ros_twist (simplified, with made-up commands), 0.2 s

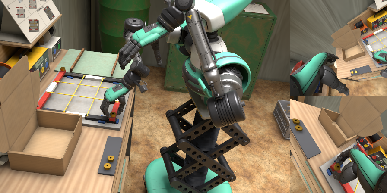R 468 118 920, 1 -2 -100, 98 17 1, 28, tips 15 26 124, 24 69 126, 6 69 125, -10 43 59, -22 41 53. L 413 323 1268, 0 0 -100, -100 0 0, 96, tips 15 12 123, 21 -106 124, 4 -106 125, -13 -107 122, -28 -104 102. Base. Camera 589 1151 1701, -20 -81 -55, -98 18 9

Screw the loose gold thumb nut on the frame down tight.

right_twist: {linear: {x: 0.001, y: -0.002, z: 0.000}, angular: {x: -0.02, y: 0.03, z: 2.00}}
right_gripper: {position: 0.030}
right_thumb: {thumb_x: 0.000, thumb_y: 0.000, thumb_z: 0.000}
right_index: {index_x: 0.000, index_y: 0.000, index_z: 0.000}
right_middle: {middle_x: 0.000, middle_y: 0.000, middle_z: 0.000}
right_ring: {ring_x: 0.000, ring_y: -0.013, ring_z: 0.012}
right_little: {little_x: 0.002, little_y: -0.002, little_z: 0.014}
left_twist: {linear: {x: 0.000, y: 0.000, z: 0.000}, angular: {x: 0.00, y: 0.00, z: 0.00}}
left_gripper: {position: 0.096}
left_thumb: {thumb_x: 0.000, thumb_y: 0.000, thumb_z: 0.000}
left_index: {index_x: 0.000, index_y: 0.000, index_z: 0.000}
left_middle: {middle_x: 0.000, middle_y: 0.000, middle_z: 0.000}
left_ring: {ring_x: 0.000, ring_y: 0.000, ring_z: 0.000}
left_little: {little_x: 0.000, little_y: 0.000, little_z: 0.000}
cmd_vel: {linear: {x: 0.000, y: 0.000}, angular: {z: 0.00}}
